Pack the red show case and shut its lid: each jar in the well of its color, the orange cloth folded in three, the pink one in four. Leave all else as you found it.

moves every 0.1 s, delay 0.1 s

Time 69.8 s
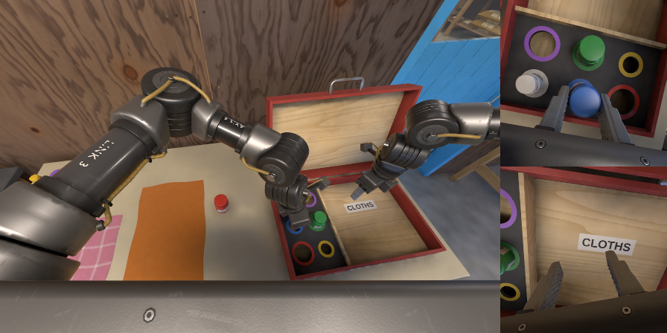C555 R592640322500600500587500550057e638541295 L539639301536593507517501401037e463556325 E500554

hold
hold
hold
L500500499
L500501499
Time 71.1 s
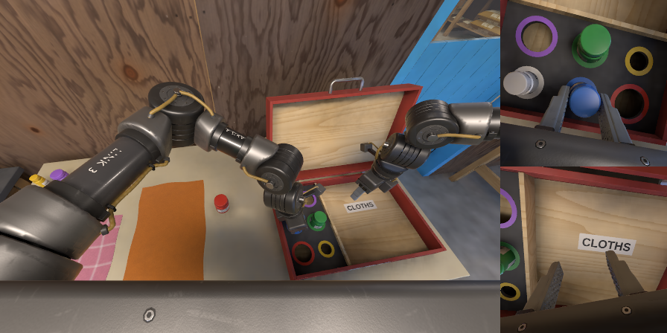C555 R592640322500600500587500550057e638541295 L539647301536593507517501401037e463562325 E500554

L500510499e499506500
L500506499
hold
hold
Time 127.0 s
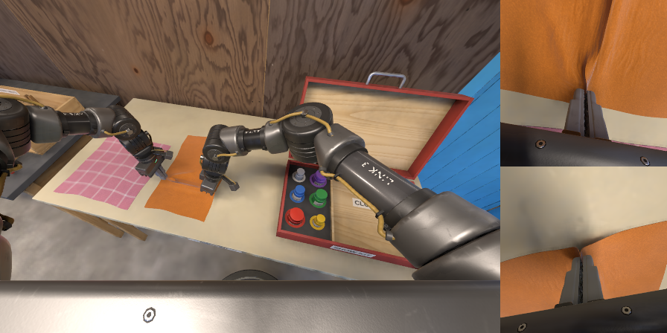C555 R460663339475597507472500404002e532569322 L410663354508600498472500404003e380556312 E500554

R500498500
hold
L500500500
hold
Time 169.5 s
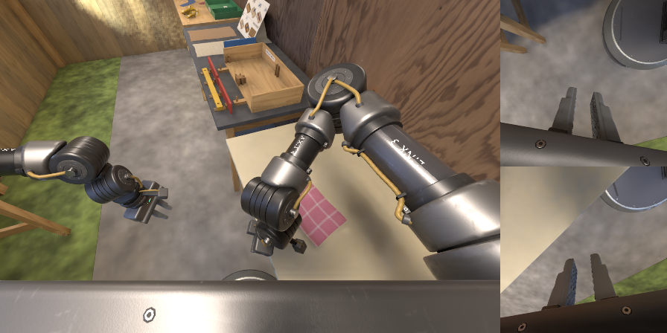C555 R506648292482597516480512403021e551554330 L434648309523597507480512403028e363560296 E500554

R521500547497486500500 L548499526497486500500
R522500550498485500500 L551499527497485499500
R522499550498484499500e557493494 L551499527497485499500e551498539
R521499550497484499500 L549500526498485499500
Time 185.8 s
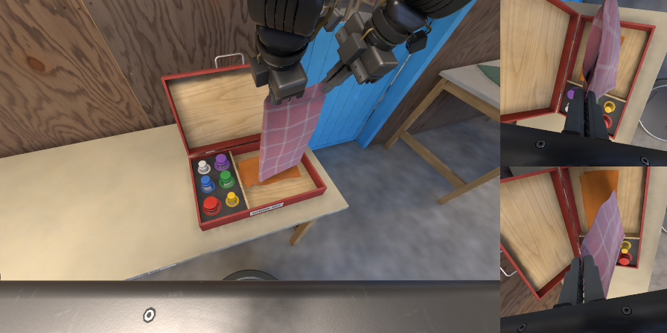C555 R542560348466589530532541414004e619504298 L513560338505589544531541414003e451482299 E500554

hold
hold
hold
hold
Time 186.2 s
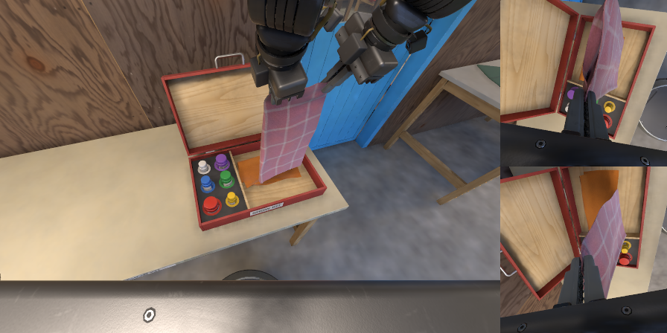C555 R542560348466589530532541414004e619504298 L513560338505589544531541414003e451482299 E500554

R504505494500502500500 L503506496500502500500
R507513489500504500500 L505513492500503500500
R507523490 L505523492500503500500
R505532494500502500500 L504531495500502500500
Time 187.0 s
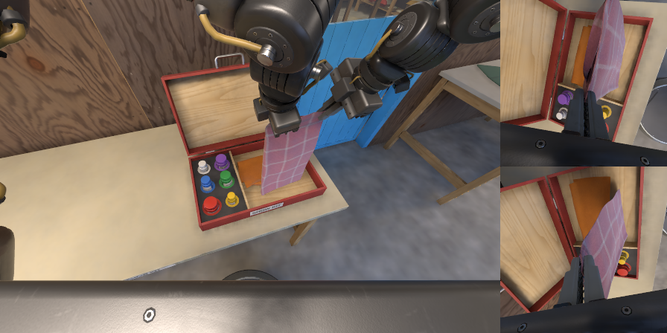C555 R544581346468589531528540413004e623516302 L514581337507589544528541413003e454492308 E500554

R491524525499500499500 L492524524
R489520531499500499500e481507518 L489520531499500499500
R488518534e479507518 L488518534499500500500
R489517534499500500500 L488518535499500500500
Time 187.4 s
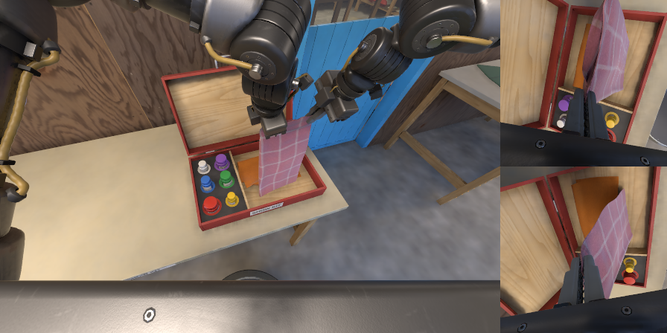C555 R541589356469590530529539412004e618520308 L511589347508590543528539412003e452498313 E500554

R490518533498500500500 L489518533498500499500
R491519531498500499500 L491519531498500499500
R491521528498500499500 L491521528498500499500
R491524525498500499500 L491525525497500499500
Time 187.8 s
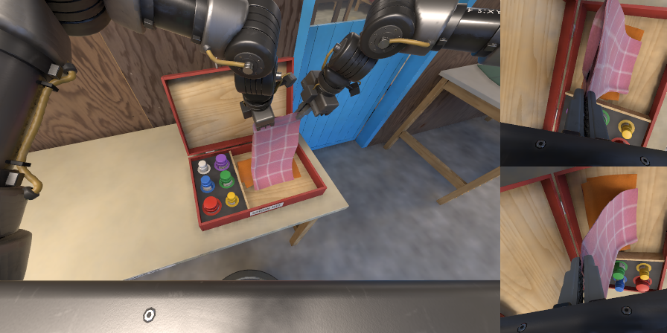C555 R536598371469591526529535411004e607525317 L507598361509591540529536411003e447509320 E500554

R492528523497501499500 L492528522497500499500e496522510
R493530521496501499500 L494530520496500499500e498522509
R494531519496500499500 L494530519496500498500e498525510
R495531518496500498500 L494531519496500498500e497526509
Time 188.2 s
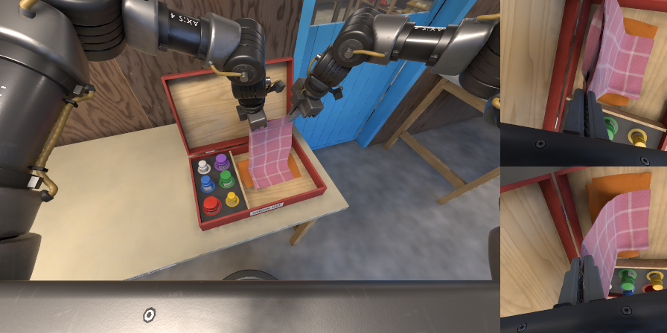C555 R533610380471593521529530409004e597533323 L504610370510593534529530409003e446519324 E500554

R494531519496500498500 L493532519496500498500
R493530519496500499500 L494530518496501498500
R494529518497500499500 L494529518496500499500
R495527516497500498500 L495527517496500499500
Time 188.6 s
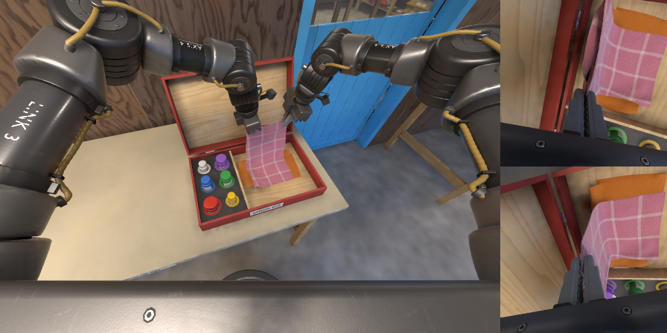C555 R531623388473595515530524408004e585541328 L501623378513595528530524407003e446530327 E500554

R496520512498500499500 L496521512
R497513508 L498513507499500499500
R499506503499501500500 L499505503
L500501500
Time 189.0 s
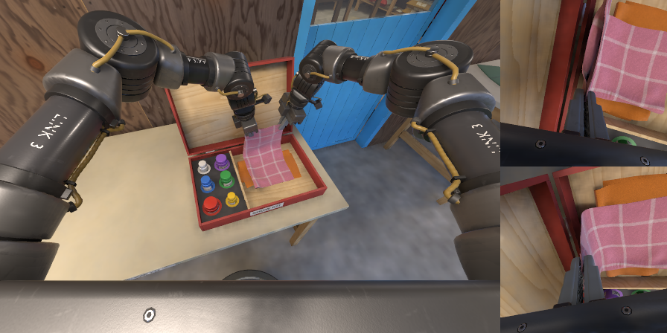C555 R529630391474596513530521407004e577545329 L500630382514596526530521407003e447536328 E500554

hold
R500499500
hold
hold
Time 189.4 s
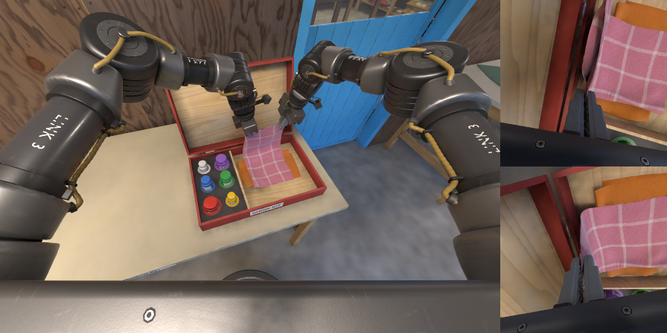C555 R529629392474596513530521407004e576545329 L500630382514596526530521407003e447536328 E500554

R500500500
R501502498501500500500 L500501498
R502505494 L501504495
R503510488502500500500 L503509488502500501500
R505515482503500501500 L505515481503500501500
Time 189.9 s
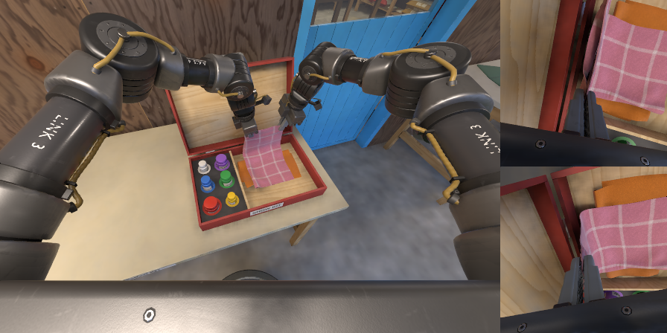C555 R530631390474596514530522407004e580546329 L500631381514595527530522407003e447537328 E500554

R507520476505500502500e536508493 L507520476504500502500e503505500
R508522472505500502500e537510491 L507522473505500502500e506505500
R508522471505500502500 L508523471505500502500e507509500
R508523471505500502500 L507524471505500501500e501518501
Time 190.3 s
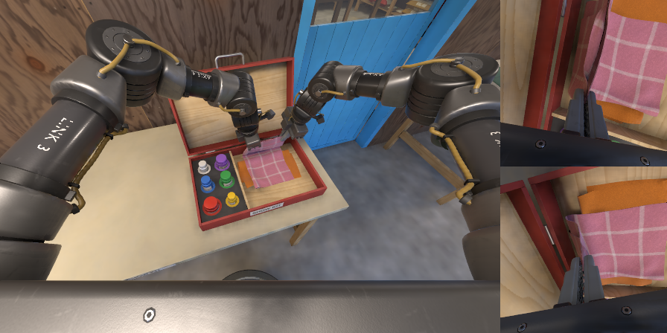C555 R532639380472594520529528409004e594551325 L503639371511594533529528409003e448540328 E500554

R507523472505499502500 L507523472505500501500e502523501
R507523472505499501500 L506523473505500502500
R508523472505500501500 L507522473505500502500
R509523471505500501500 L507522472505500502500
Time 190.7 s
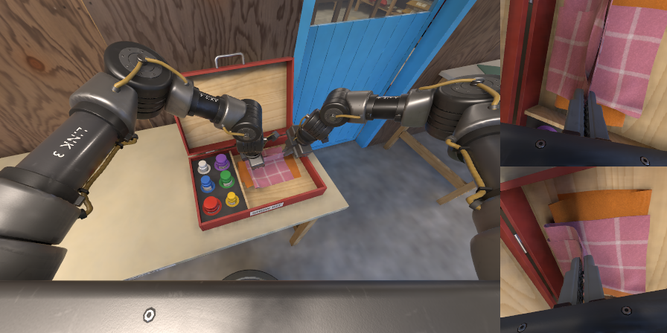C555 R536649369470591527529536411004e606558321 L506649359509591539529536411003e452549328 E500554

R508522473505500502500 L507522473505500502500e511526498
R507520475505500502500 L506521475505501502500e510531496
R506518478504500502500 L505518478505500501500e508532495
R505516482504500501500 L505515481504500501500e508527495
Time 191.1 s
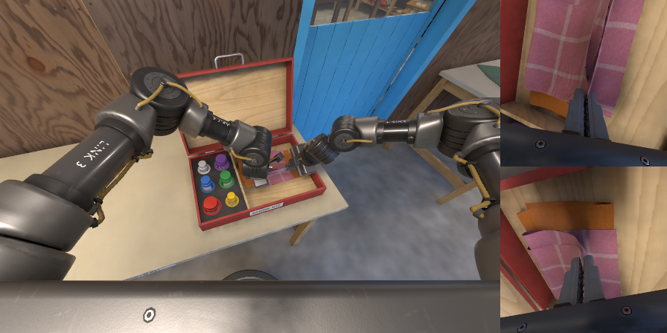C555 R539658358468589533528543414004e613566315 L509658349507589546527542414003e455560327 E500554

R505512486504500501500 L504512486503500501500e508520495
R503508490 L503509490503500501500e506516496
R502505494501500500500 L501505494502500501500e503511497
R501502497501500500500
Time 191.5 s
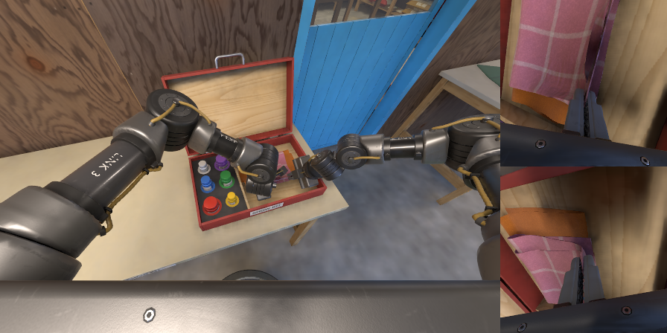C555 R540662353466587537527547416004e616569313 L510662343506586550527547416003e458567325 E500554

hold
hold
R500500500 L500500499
R500500501500500500516 L500500500500500500517
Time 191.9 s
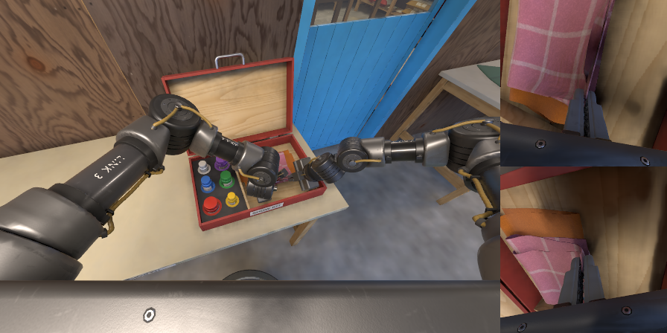C555 R541663352466586538527547416004e617570312 L510663343506586550527547416003e458568325 E500554

R500501501 L500501500
R499501500
R499502499 L500502500
hold
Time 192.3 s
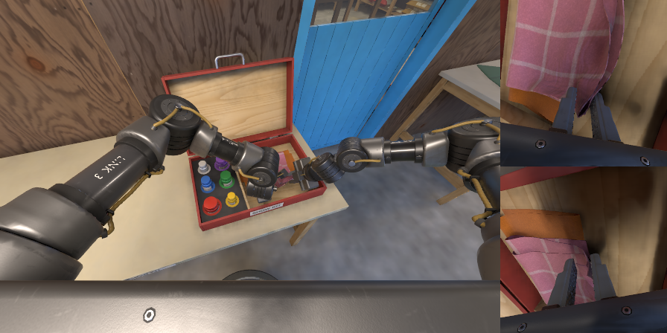C555 R541663352466586538527547416020e617570312 L510663343506586550527547416020e458568325 E500554

R500501500 L500501499
hold
hold
R500500499
R501499496497500499500 L501499497497500499500
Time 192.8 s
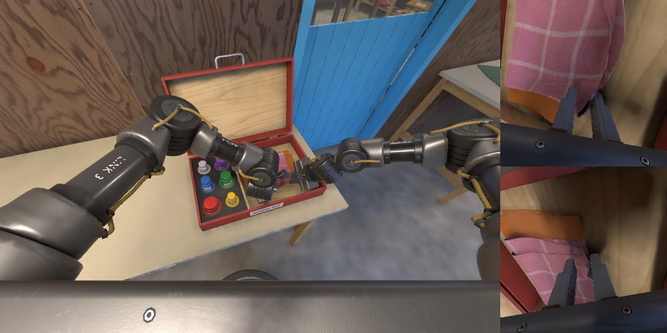C555 R541664352466586538527547416020e617570312 L510663343506586550527547416020e458568325 E500554

R502498492494500498500 L503498492494500498500
R503493487490500497500 L504493487490500497500
R504487483487500496500 L505487483488500496500
R504472486489501497500e496470508 L504473486489500497500
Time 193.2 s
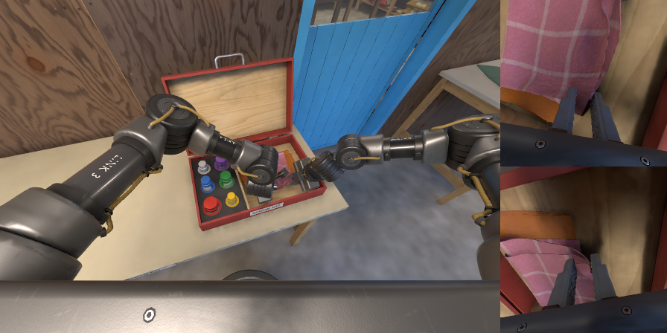C555 R542662348469591529529538412020e615566314 L512662339509591541528537412020e454566326 E500554

R504460490493501498500 L502460492493500498500
R508455493496500497500 L499451501498500499500e492462506
R515459492497499497500 L496449509501500500500
R528471487496499495500 L492452521504501500500
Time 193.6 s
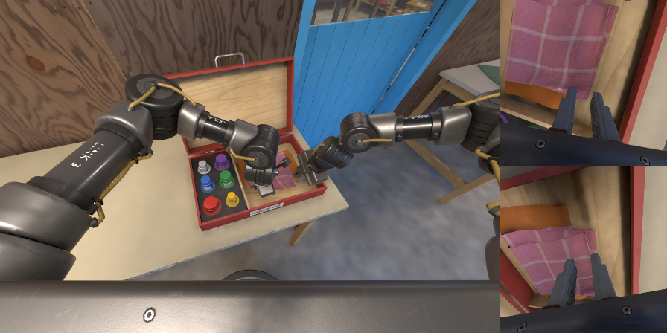C555 R544646344473594520530528409020e618552314 L512645337512593534529530409020e451552328 E500554

R540483482495499493500 L487456531506501500509
R549494478494499491500 L484460539507501500500
R554499476493499491500e522488481 L482461544507502499500e473470500
R556502475492499490500 L481463544508502499500e473474499
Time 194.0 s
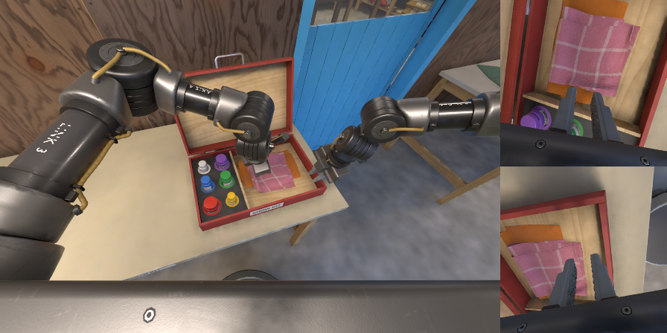C555 R561640336482597513533519408020e627545307 L507627350512590541528537411029e441540329 E500554

R556502475493499490500 L481463544508502499500e474478498
R552502476494499491500 L482463544508502500500
R547502478494499492500 L482462545509502500500
R536502484495500493500 L481462545509501499500
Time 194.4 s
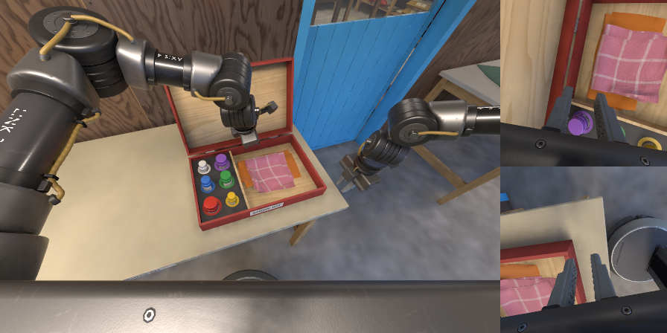C555 R584641327494600504536506407020e636543298 L499611369514585551525546415029e431531328 E500554

R522501490497500495500 L481463543508501499500
R510500496 L481463544508502499500e482485495
L481462545509502499500e484484494
L481462544509502499500
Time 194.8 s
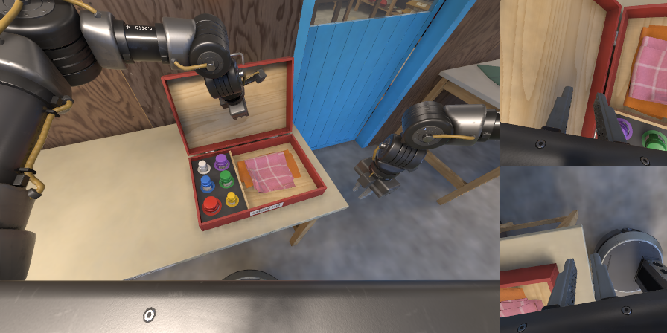C555 R592641323500600500536500407020e638543296 L492596387517578560524556420029e423525326 E500554

L482461543508502499500
L481461544508502499500
R500499500 L482463542508502499500
L483466539508501500500
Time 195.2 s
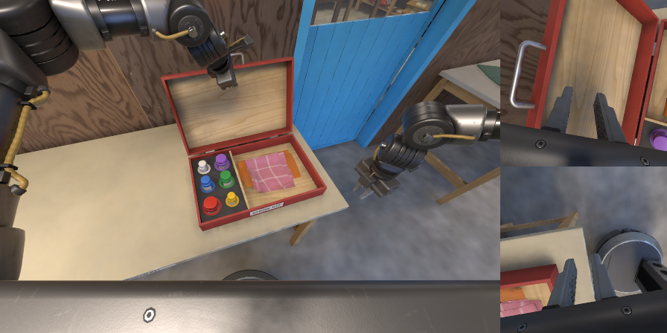C555 R592641323500600500536500407020e638543296 L484580405519571568522564427029e419521324 E500554

L486471533507501500500
L490478524505501500500e501494498
L494487514503500499500e501495499
L497493507502500499500
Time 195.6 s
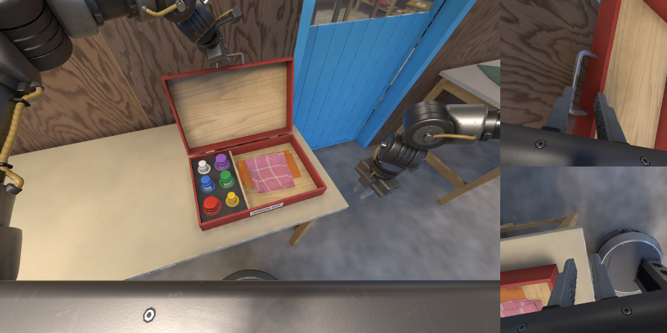C555 R592641323500600500536500407020e638543296 L479569417521565573521570432029e420519323 E500554

L499498502501500500500
L499500500
hold
hold
L501503503
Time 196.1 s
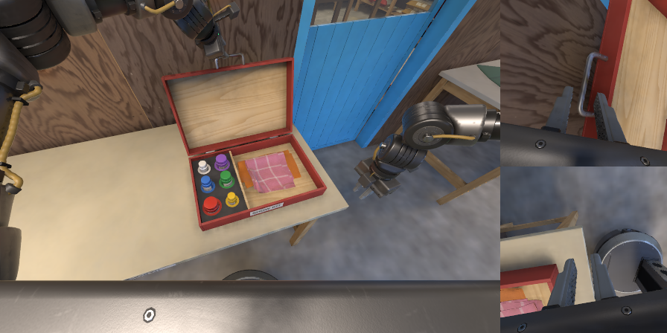C555 R592641323500600500536500407020e638543296 L478569418521564574521571432029e420519324 E500554

L502506506
L504511512
L505515517
L506517519
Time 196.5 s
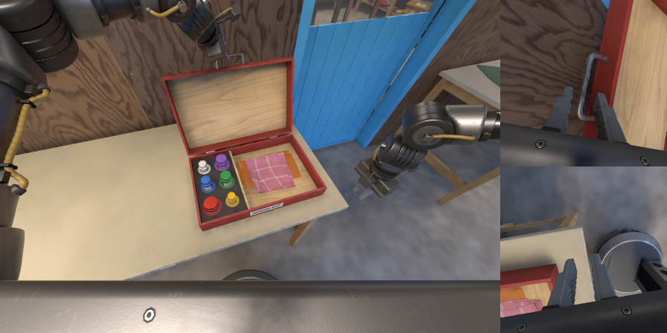C555 R592641323500600500536500407020e638543296 L479572422521564574521571432029e424523325 E500554

L506517519500500500495
L504512514
L502507508
L501503503
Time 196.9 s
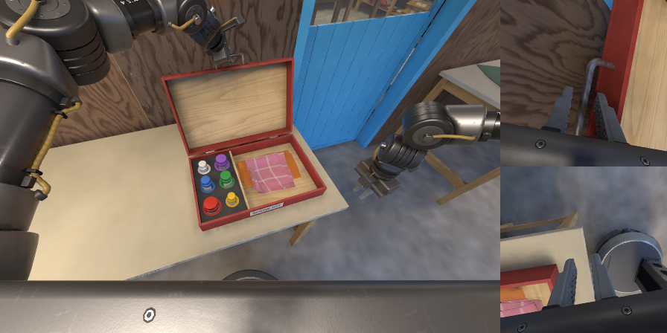C555 R592641323500600500536500407020e638543295 L481578429521565574521570432024e431528327 E500554

L500501501501500500495
hold
L499499500500500500495
hold
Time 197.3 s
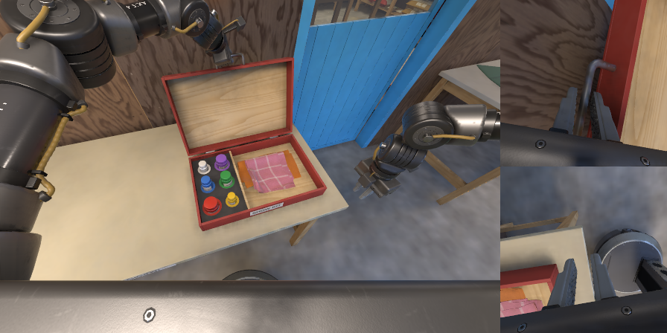C555 R592641323500600500536500407020e638543296 L481579429521564574521571433014e431529327 E500554

L500499500500500500496
hold
L500498499500500500497
L502496493
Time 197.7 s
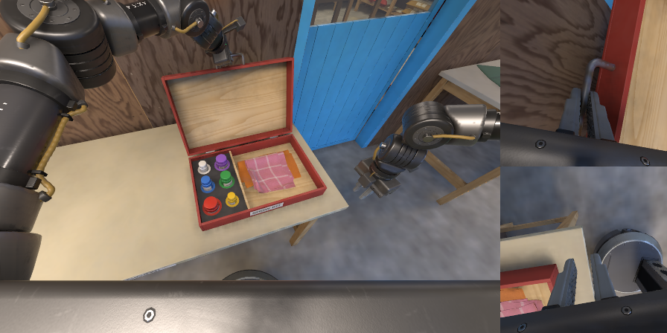C555 R592641323500600500536500407020e638543296 L481579429521564574521571432010e431529327 E500554

L505493484499499499500
L510488469497499498500
L514485457495500498500e485479493
L516486451495500497500e484478492
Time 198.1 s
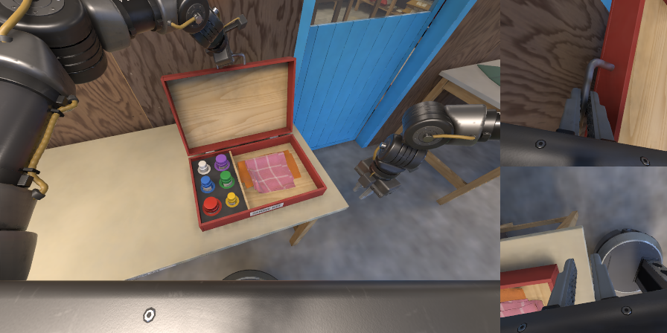C555 R592641323500600500536500407020e638543295 L484575421521566572522568430010e427523325 E500554

R500500499 L516490450495500497500
L517494449494500497500
L517497449494500497500
L517501449494500497500e496489495
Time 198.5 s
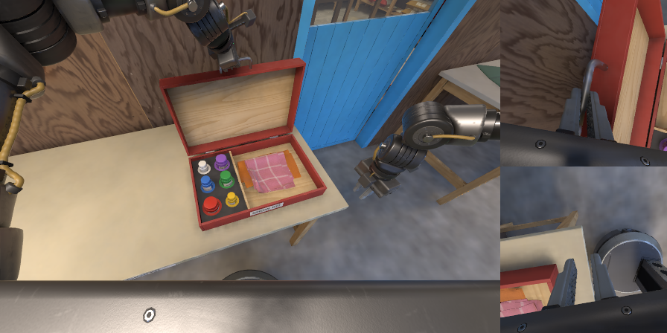C555 R592641323500600500536500407020e638543296 L490571401522571567523563426010e422516323 E500554

L517504449494500497500
L517507449494500497500
L517510450494500498500
L517514449494500498500
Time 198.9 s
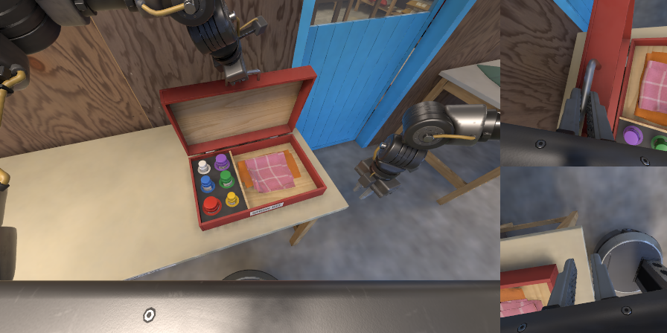C555 R592641323500600500536500407020e638543296 L497572380524575562525557421010e422513321 E500554

L517517450494500497500e509497500
L516520452493500497500
L516523452493500498500e514501502
L516526455494500498500e518494499
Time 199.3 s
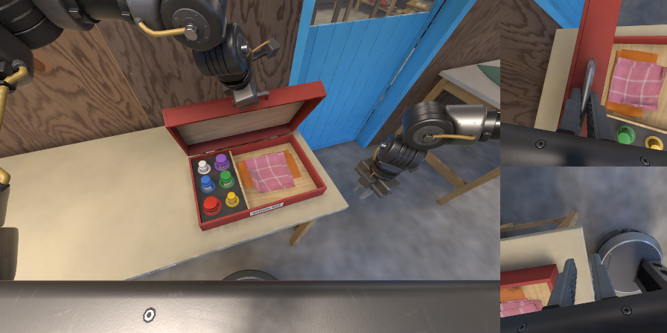C555 R592641323500600500536500407020e638543296 L503579360526579556527550417010e427512322 E500554

L515529456494500498500e521496500
L514532458494500498500e521505503
L514535460493501498500e522514506
L513537463493501498500
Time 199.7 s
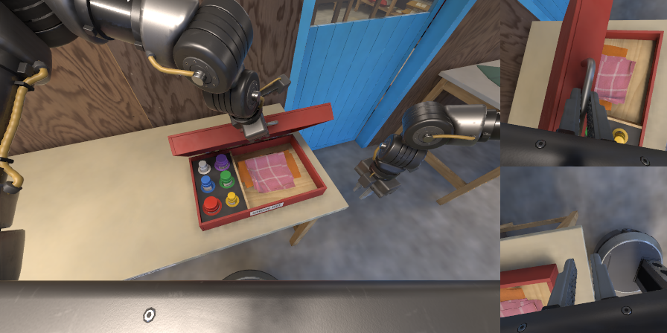C555 R592641323500600500536500407020e638543296 L509591342528582550528543414010e436513323 E500554

L512539465494500498500
L512542467494500499500
L511544469494501499500
L510545472494501499500
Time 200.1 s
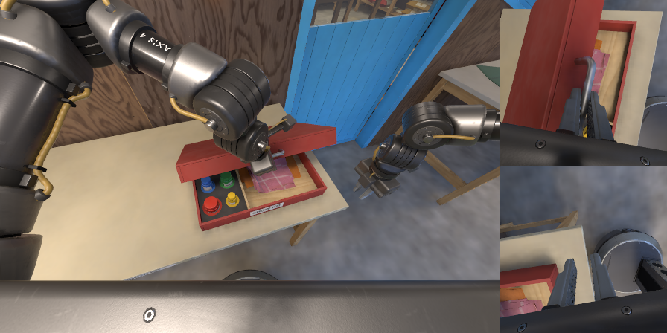C555 R592641323500600500536500407020e638543296 L514607328531585543529535411010e447524326 E500554

L509545475494501499500
L507544479494500499500e513538505
L506543483495501499500e508538504
L505542485495501499500e503543504
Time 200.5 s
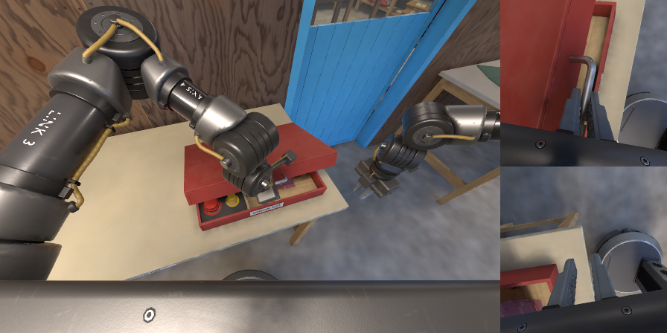C555 R592641323500600500536500407020e638543296 L517625318533587537530527409010e453540328 E500554

L504540488495501499500e497545503
Re499498501 L504536490495501499500e494541501
L503532493496501500500
L502525495497501500500
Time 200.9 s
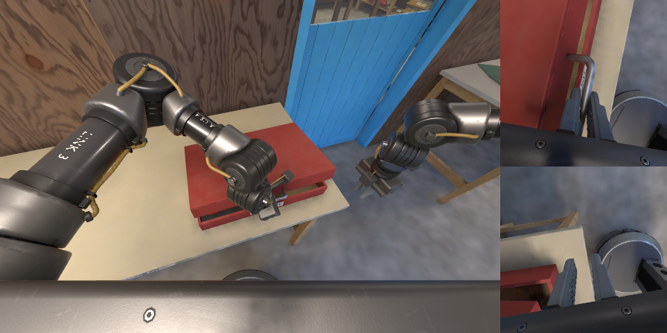C555 R592640323500600500536500407020e638542296 L519641313535588531530521407010e452556328 E500554

L501523496
L501517497498501500500
L501514498498501500500
L500510499
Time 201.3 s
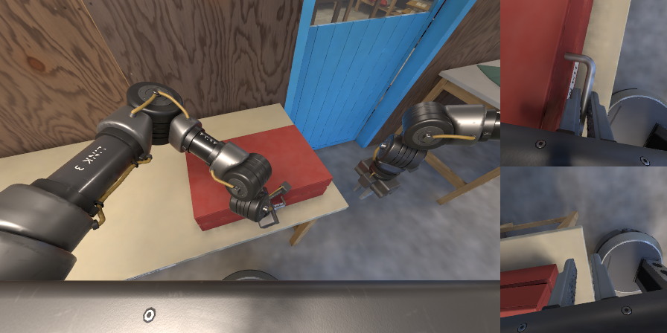C555 R592641323500600500536500407020e638542296 L519650311535589529531518407010e449565327 E500554

L500506499
hold
L500501500
hold
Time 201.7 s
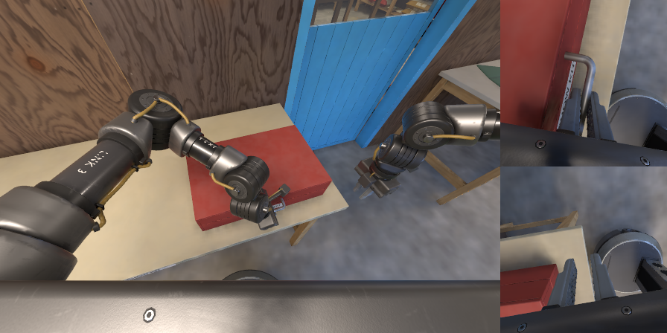C555 R592641323500600500536500407020e638542296 L519652311536589528531518406010e449566327 E500554

hold
L500501500499501500515
hold
hold
L500500499
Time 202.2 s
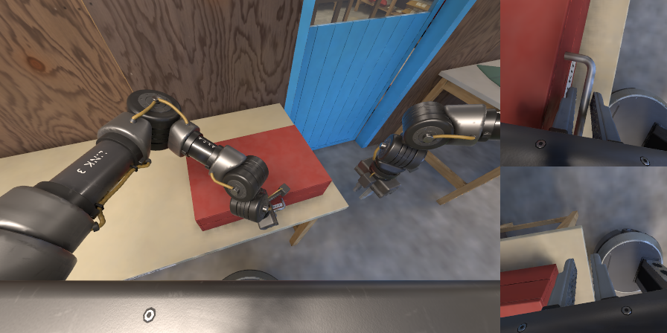C555 R592641323500600500536500407020e638542296 L519653311536589528530517406025e448566327 E500554

L500499499
L499497498
L497494498
L494485496
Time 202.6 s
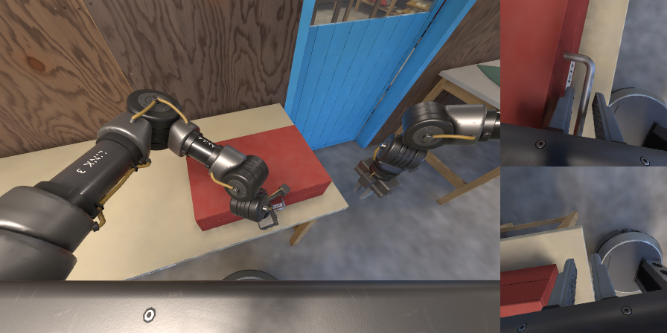C555 R592641323500600500536500407020e638542296 L519652311536589527530517406025e448566328 E500554

L491476494
L490469492
L490466491e507461502
L492463493e508458501
